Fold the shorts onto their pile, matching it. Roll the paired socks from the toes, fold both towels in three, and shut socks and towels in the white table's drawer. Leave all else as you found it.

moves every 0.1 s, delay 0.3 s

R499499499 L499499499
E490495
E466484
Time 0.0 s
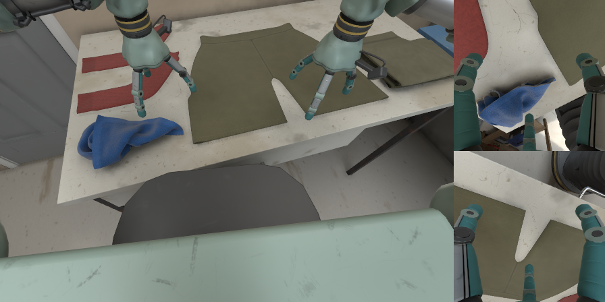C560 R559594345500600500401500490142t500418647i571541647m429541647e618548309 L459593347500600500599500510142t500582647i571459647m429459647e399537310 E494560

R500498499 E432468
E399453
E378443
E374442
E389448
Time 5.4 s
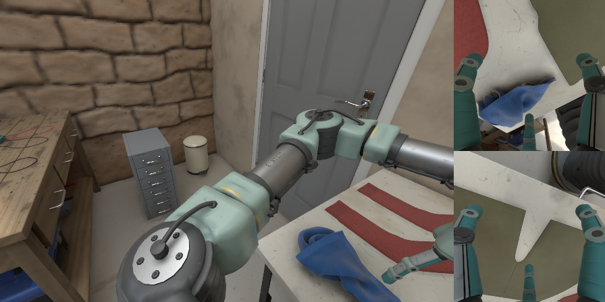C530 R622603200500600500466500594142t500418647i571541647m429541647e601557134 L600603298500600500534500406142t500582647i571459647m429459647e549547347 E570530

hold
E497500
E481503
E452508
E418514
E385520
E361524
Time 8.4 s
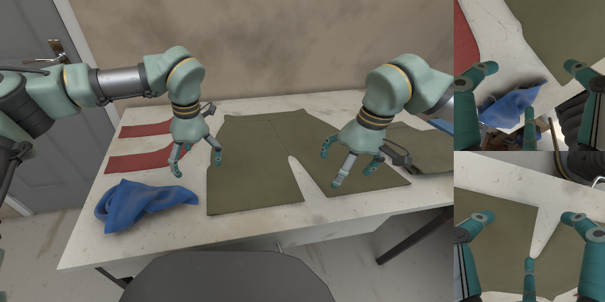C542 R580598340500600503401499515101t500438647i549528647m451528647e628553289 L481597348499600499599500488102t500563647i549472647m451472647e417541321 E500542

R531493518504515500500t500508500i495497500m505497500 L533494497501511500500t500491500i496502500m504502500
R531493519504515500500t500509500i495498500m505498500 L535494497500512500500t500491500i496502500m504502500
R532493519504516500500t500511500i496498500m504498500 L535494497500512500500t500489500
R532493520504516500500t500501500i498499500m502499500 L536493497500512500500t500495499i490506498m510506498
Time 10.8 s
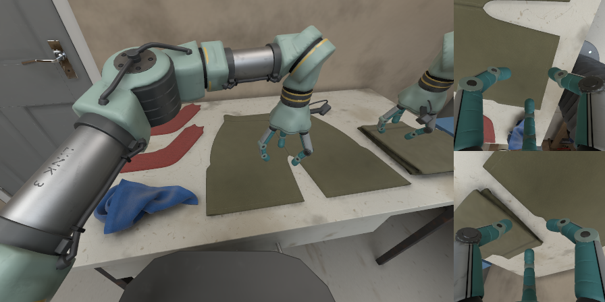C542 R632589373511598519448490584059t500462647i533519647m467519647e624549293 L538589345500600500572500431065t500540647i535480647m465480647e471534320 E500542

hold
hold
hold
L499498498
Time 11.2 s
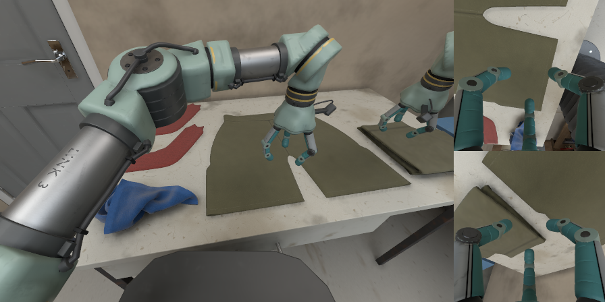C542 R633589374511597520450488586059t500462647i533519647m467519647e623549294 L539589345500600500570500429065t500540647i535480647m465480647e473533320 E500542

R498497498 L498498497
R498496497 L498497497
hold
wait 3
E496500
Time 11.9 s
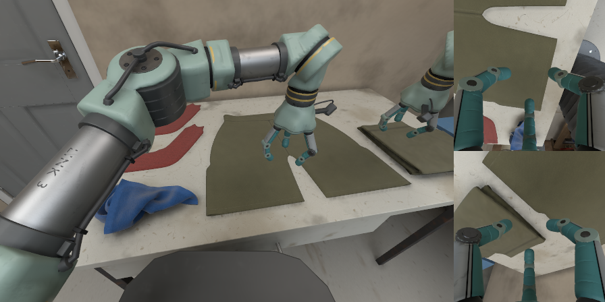C542 R633589374511597520450488586059t500462647i533519647m467519647e623549294 L539589345500600500570500429065t500540647i535480647m465480647e473533320 E500542

E479497
E449492
E415486
E383481
E362478
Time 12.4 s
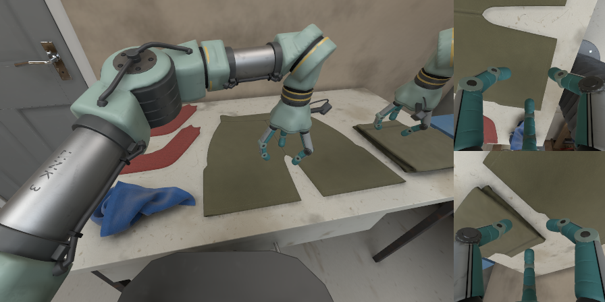C541 R628589379510597520447488584059t500462647i533519647m467519647e621549298 L535589346500600500573500432065t500540647i535480647m465480647e469533319 E498542

E352476
E357477
L500499498 E375480
E405485
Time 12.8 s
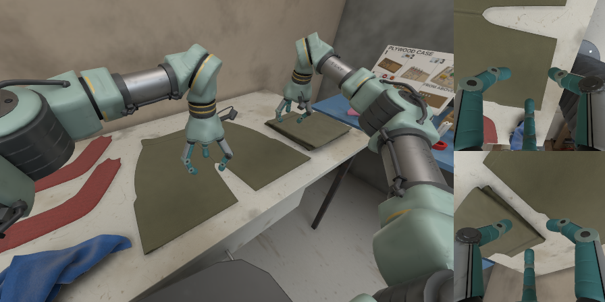C536 R532590423498597522411488543059t500462647i533519647m467519647e568550351 L470590346500600500598500480065t500540647i535480647m465480647e428535289 E466537

E442491
hold
hold
hold
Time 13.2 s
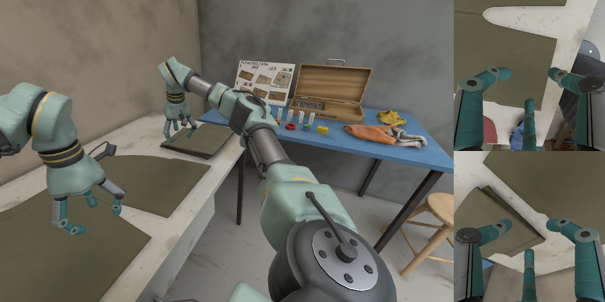C532 R449592418489597520401488502059t500462647i533519647m467519647e512552368 L425592323500600500597500523065t500540647i535480647m465480647e411536253 E442533

hold
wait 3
B499498505
B498494514
B496489526
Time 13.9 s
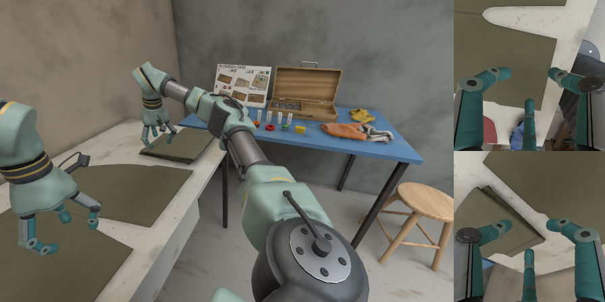C532 R437592415488597519401488496059t500462647i533519647m467519647e503552368 L419592318500600500596500529065t500540647i535480647m465480647e410536247 E438532

R501499499 B495485536
B493480545
B492476554
B491473562
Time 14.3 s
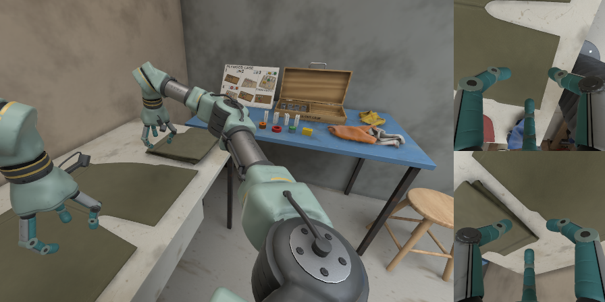C532 R437592415488597519401488496059t500462647i533519647m467519647e504552369 L419592318500600500596500529065t500540647i535480647m465480647e410536248 E438532

B491470569
B490468575
B490466580
B489464583
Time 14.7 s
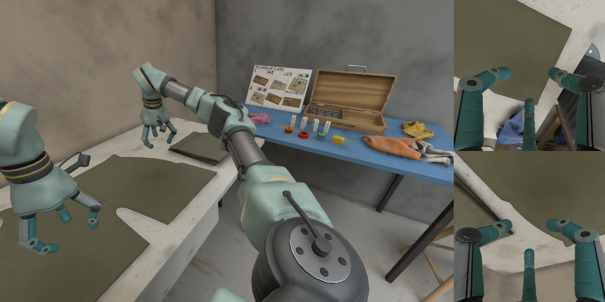C532 R437592415488597519401488496059t500462647i533519647m467519647e503552369 L419592318500600500596500529065t500540647i535480647m465480647e410536248 E438532

B489463585
B489463585
B489464583
B489465580
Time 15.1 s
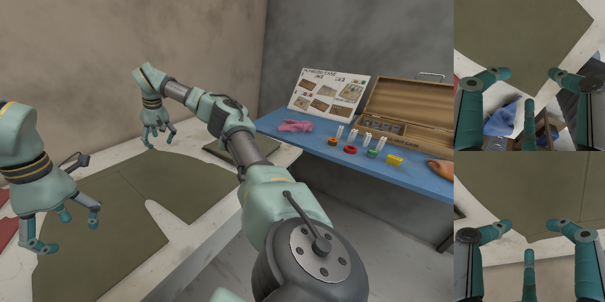C532 R437592415488597519401489496059t500462647i533519647m467519647e503552368 L419592318500600500596500529065t500540647i535480647m465480647e410536248 E438532

B490467577
B491469572
B491472565
B492475557
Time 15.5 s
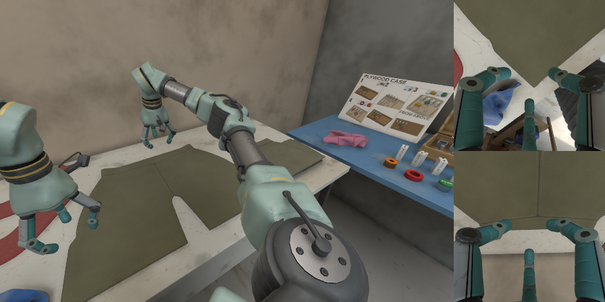C532 R437592415488597519401489496059t500462647i533519647m467519647e506552367 L419592318500600500596500529065t500540647i535480647m465480647e409536249 E438532

B493479549
B494483539
B495488529
B497493518
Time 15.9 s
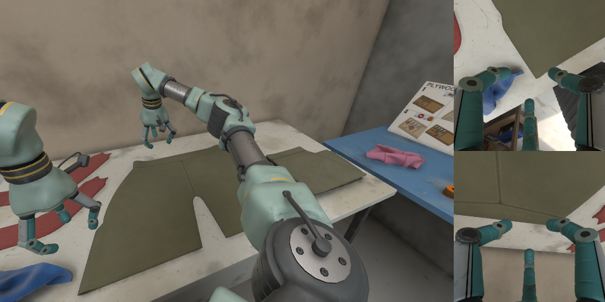C532 R437592414488597519401489496059t500462647i533519647m467519647e503552368 L419592318500600500596500529065t500540647i535480647m465480647e409536247 E438532

B499497508
hold
hold
hold
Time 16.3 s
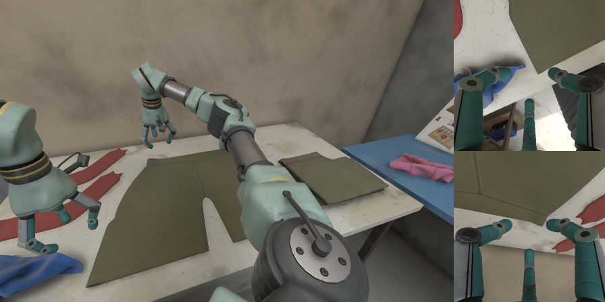C532 R437592414488597519401489496059t500462647i533519647m467519647e503552368 L419592318500600500596500529065t500540647i535480647m465480647e409536247 E438532

hold
E508504
E532516
E564531
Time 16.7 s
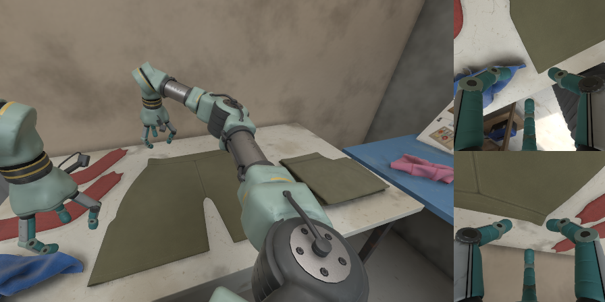C532 R437592415488597519401488496059t500462647i533519647m467519647e503552368 L419592318500600500596500529065t500540647i535480647m465480647e410536247 E438532

E590543
E596546
E578537
hold
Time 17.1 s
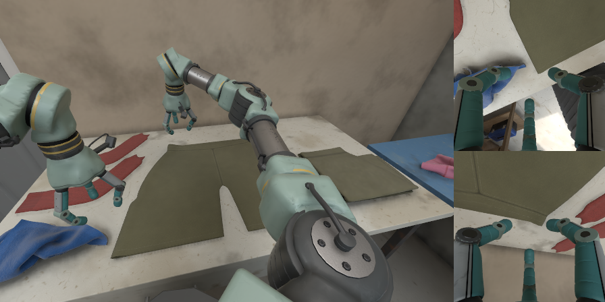C537 R475590424492597521402488516059t500462647i533519647m467519647e531550366 L438590333500600500600500509065t500540647i535480647m465480647e415534266 E449538

hold
hold
hold
hold
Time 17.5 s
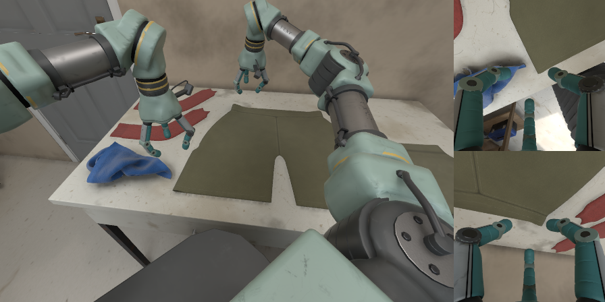C545 R526588425498597522409488541059t500462647i533519647m467519647e565548354 L467588346500600500599500483065t500540647i535480647m465480647e427532288 E465545

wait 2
R498503500 L501504497
R496508503 L503509497
R494514505 L505515496
R493518507 L506519496
R492522509500499500500 L508523495
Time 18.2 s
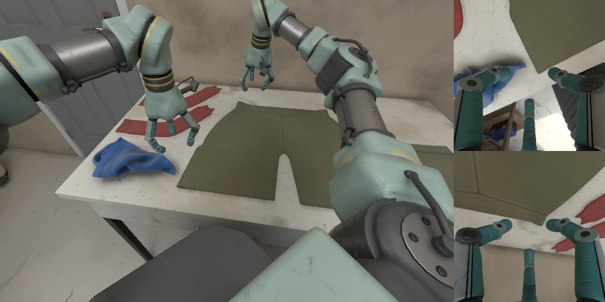C545 R527588425498597522410488541059t500462647i533519647m467519647e565548354 L468588347500600500598500482065t500540647i535480647m465480647e427533288 E465545

R491524509 L508526494500499500500
R491525510 L509527494
R491526510 L509528494
R491526510499500500500 L508528495
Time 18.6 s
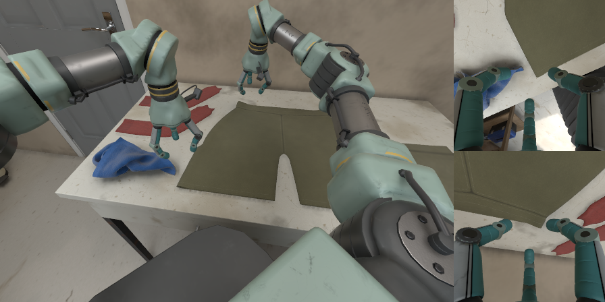C545 R526593427498598522410489541059t500462647i533519647m467519647e562550354 L469594346500600500598500482065t500540647i535480647m465480647e427536289 E465545

R492526509 L508528495
R492525508 L507526495
R493524506500499499500 L506524495
R495520504 L505521496
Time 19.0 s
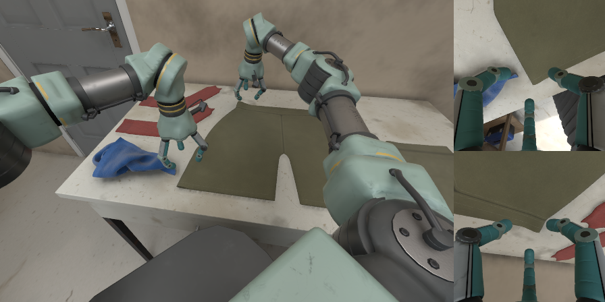C545 R523603431498598521409489541059t500462647i533519647m467519647e554555356 L472604345500600500599500483065t500540647i535480647m465480647e427543290 E465545

R496517502 L504518497
R498513501 L502515498
R499511499 L501512498
R500510498 L500511498
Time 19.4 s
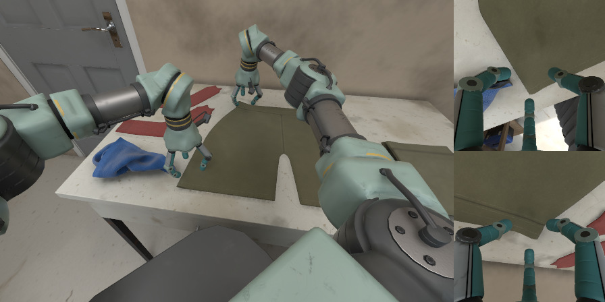C545 R521611434498598520409490540059t500462647i533519647m467519647e549558356 L474611344500600500599500483065t500540647i535480647m465480647e427548291 E465545

R500509497 L500509498
R500508497 L500508498
R500506497 L500507499
R500505498 L500505499
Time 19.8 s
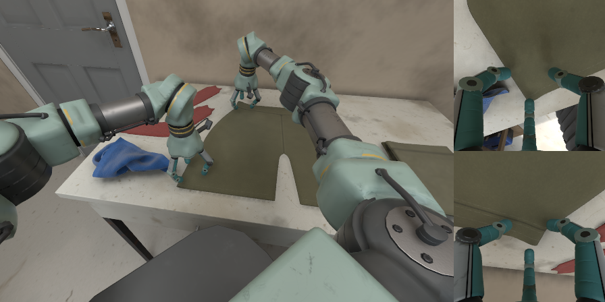C545 R520615435498598521409490540059t500462647i533519647m467519647e548560357 L475616343500600500599500483065t500540647i535480647m465480647e427550291 E465545

R500503498 L499504499
hold
hold
R500499497
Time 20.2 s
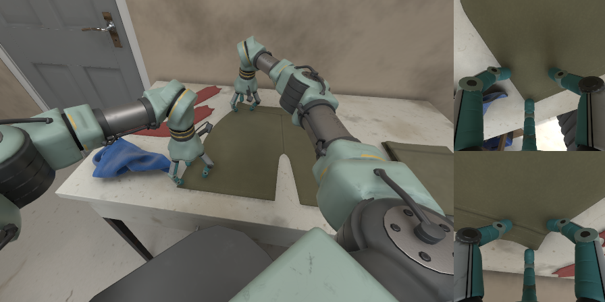C545 R520617435498598521409490540059t500462647i533519647m467519647e548562356 L475618344500600500599500483065t500540647i535480647m465480647e427552292 E465545

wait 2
L500499498m499499500
Rt500504500i496498500m504498500 Lt500495500i496502500m504502500
R501500497t500505500i495497500m505497500 L501500498i495502500m505502500
R502502497t500505500 L502501498t500495500i495503500
R503502497t500505500i495497500m505497500 L503501498t500494500i495503500m505503500
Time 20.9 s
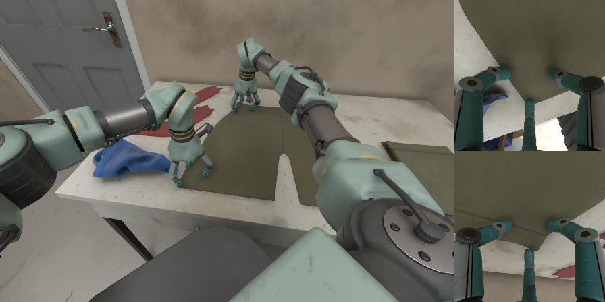C545 R520618435498598521409490540059t500462647i533519647m467519647e548562357 L475619344500600500599500483064t500540647i535480647m465480647e427552292 E465545

R503502497t500505500i495497500m505497500 L504501498t500494500i495503500m505503500
R503502497t500505500m505497500 L504501498t500494500i495503500
R503502497t500505500i495497500m505497500 Lt500494500i494503500m505503500
R503502497t500505500i495497500m505497500 L503501498t500494500i494503500m505503500
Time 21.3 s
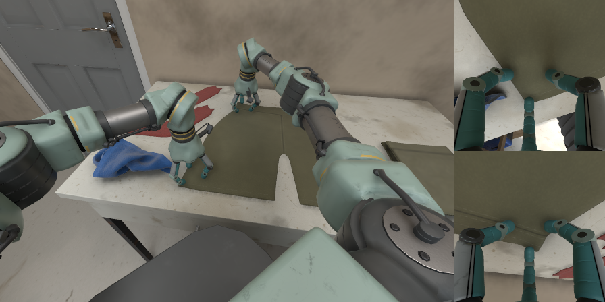C545 R521618435498598521409490540048t500467647i528516647m473515647e549562357 L475619344500600500599500483053t500534647i530483647m471483647e428552292 E465545

Rt500505500i495497500m505497500 L503501498t500494500i494503500
R503502497t500505500i495496500m505497500 L504501498t500493499i494503499m505503500
Rt500505500i494496499m505497500 L504501498t500493499i494503499m505503500
R503502497t500505500i494496499m505497500 L504501498t500494499i494503499m505503500
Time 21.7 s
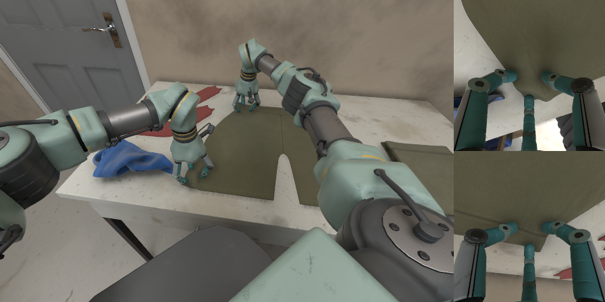C545 R522618434498598521409490540037t500472647i525515647m479512647e550562357 L476619344500600500599500483041t500528647i525486647m476486647e428552292 E465545

R503502497t500505500i494496499m505497500 L504501498t500494500i494503500m505503500
R503502497t500505500i495496500m505497500 L504501498t500495500m504503500
R503502497t500505500i495497500m506497500 L504501498t500495500i494503500m504503500
R503502498t500505500i494496499m506497499 L504501498t500494500i494503499m505503500
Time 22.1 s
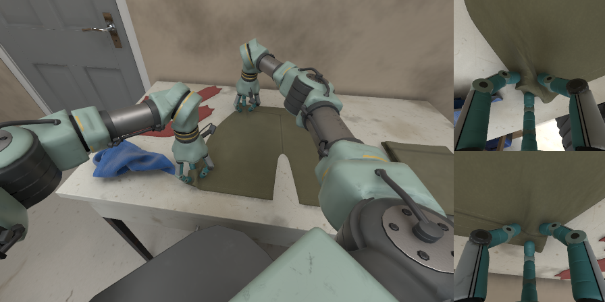C545 R522618434498598521409490540026t500477647i520512647m485509647e552563357 L478619343500600500599500483029t500522647i521489647m481489647e429552293 E465545

R503502498t500506500i494496499m506497499 L504501497t500494500i493503499m505503500
R504502498t500506500i499499499m506497499 L504501497t500494500i493503499m505503500
Rt500506500i499499499m505497500 L503502497t500494499i493503499m505503499
R504503498t500506499m505497500 L503502498t500493499i495502499m505503499
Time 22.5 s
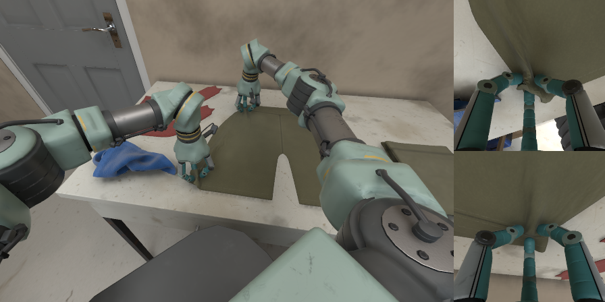C545 R523618433498598521409490540016t500483647i517510648m491506647e553563357 L479619343500600500599500483019t500516647i517491648m486492647e430552293 E465545

R503503498t500506499m505497499 L503502498t500495499i498501498m505504499
R503503498t500506497i493495497m506495496 L504502497t500499499m505504499
R503503498t500516491i479487488m519488485 L504502497t500493496i489506495m508506495
Rt500525484i469481478m529481473 Lt500483490i476513486m520513485
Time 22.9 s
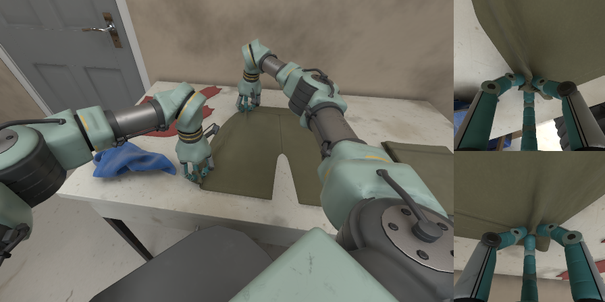C545 R524618433498598521409490540010t500488647i518511647m496504648e554563356 L480619343500600501599500483012t500511648i515492648m489493648e431552293 E465545

Rt500527482i468481475m531479469 L503502498t500474483i466518475m529518474e503506501
L502501498t500473482i465518473m531520472e501507500
hold
Li467517473
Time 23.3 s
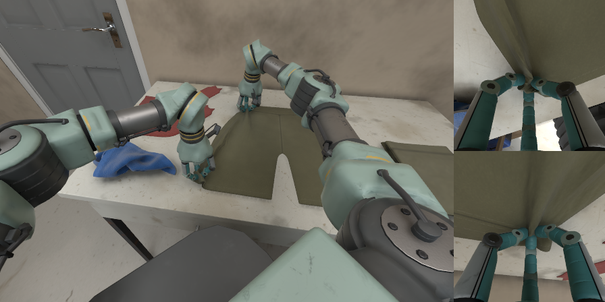C545 R525619433498598521409490540004t500491646i514509646m499504646e555563356 L481619343500600500599500483007t500509646i513494646m492494646e431552293 E465545

hold
hold
hold
hold
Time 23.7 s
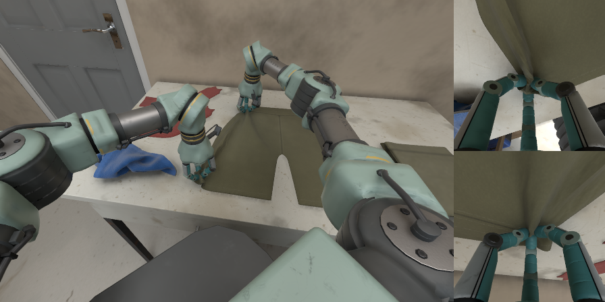C545 R525620433498598521409490540004t500491646i514508646m499504646e555564356 L481620343500600501599500483005t500509646i512495646m492494646e431554293 E465545

R502499498501500500500 L501498497
R502496498501500501500 L502494497
R503493498502500502500 L503489497
R504489497503500503500 L504484497
R505485497505500504500 L504480498i468516474
R504483496505500504500 L505477498m530520473
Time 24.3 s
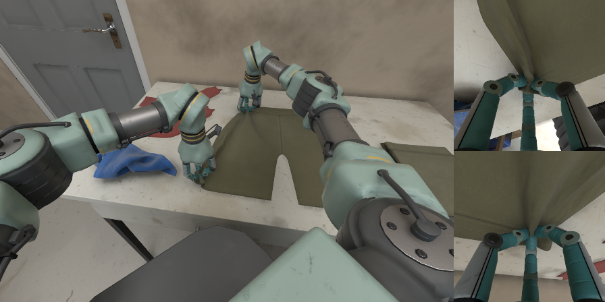C545 R525619432497598521409489540004t500491646i514508646m499504646e557564355 L481619343500600500599500483005t500509646i511496646m493493646e432553293 E465545

R505483497506500504500 L505477498
R504485497505500505500 L505477498
R505486497505499506500 L505478498
R505487497505499507500 L506478497
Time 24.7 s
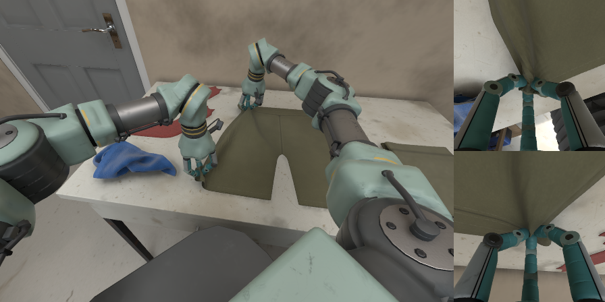C545 R526616432494597525410484539003t500491646i514508646m499504646e562563354 L483614342500600500599500483004t500509646i511496646m493493646e432550293 E465545

R506487497506499509500 L508478497
R507486497507499510500 L509478496
R508487496508499512500 L510477496
R508487496508498512500 L511477496
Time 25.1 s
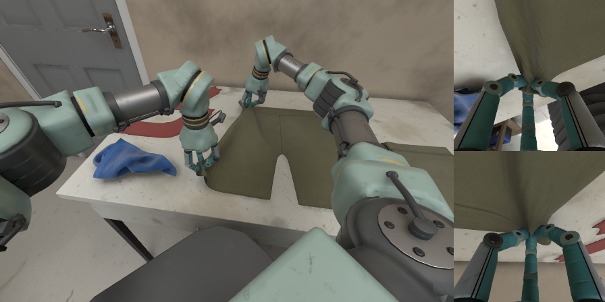C545 R528611432487594531411475537003t500491646i514508646m499504646e571564352 L485606342500600500599500483004t500509646i511496646m493493646e434545293 E465545

R508488496508498513500 L512477497
R508488496508498513500 L512478497
R508489497508499513500 L511479496
R508489497508499513500 L511480496
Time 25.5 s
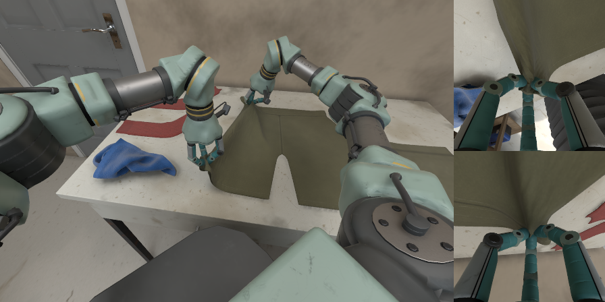C545 R529608431475589539414461533003t500491646i514507646m499504646e580566348 L488600342500600500599500483004t500509646i511496646m493493646e437540293 E465545

R507490497507499512500 L510481496
R506491497507499511500 L509484497
R505492497506499509500 L508486497
R504494497505499507500 L506490497
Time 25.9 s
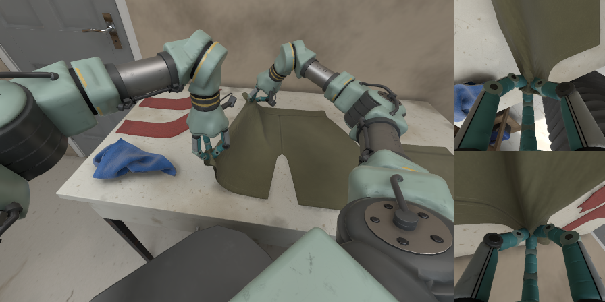C545 R531605431464582545419449529003t500491646i514507646m499504646e587568345 L491595341500600500599500483004t500509646i511496646m493493646e439537292 E465545

R502495498 L504493497
hold
L500497498
hold
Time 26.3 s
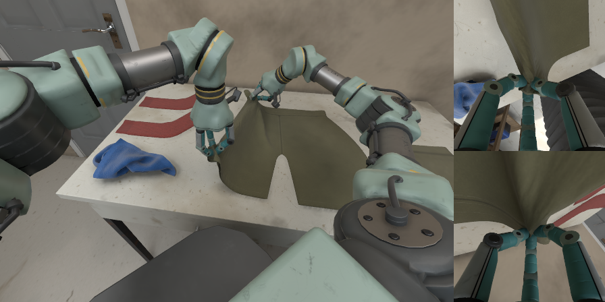C545 R533603431456575549424439525003t500491646i515507646m499504646e593569340 L494591341500600500599500483004t500509646i511496646m493493646e442534292 E465545

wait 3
R500498498 B499499500
B495494500
B486485500
B475475500
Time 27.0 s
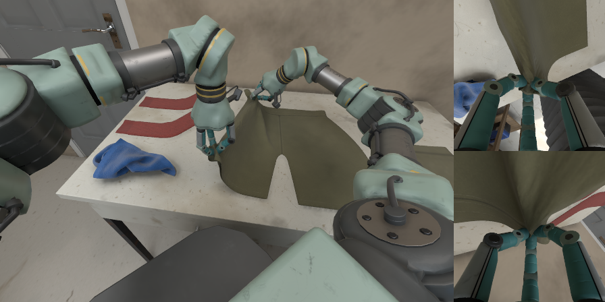C545 R533603431455575549425439524003t500491646i515507646m499504646e594569340 L494590341500600500599500483004t500509646i511496646m493493646e442534292 E465545

B465466500
B459459499
B456455499
B457455499
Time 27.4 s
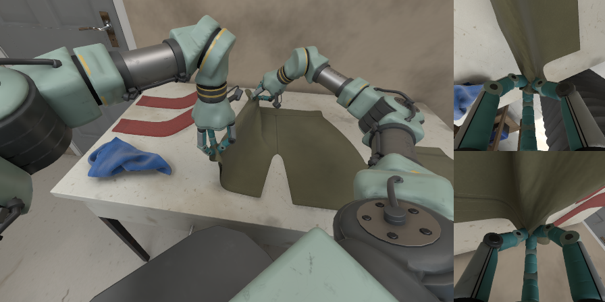C545 R534603430456575549425439524003t500491646i515507646m499504646e599569339 L495590340500600500599500483004t500509646i511496646m493493646e448534291 E465545

B460458500
R497498499500500500500 B465464500
B473473500
B483483499
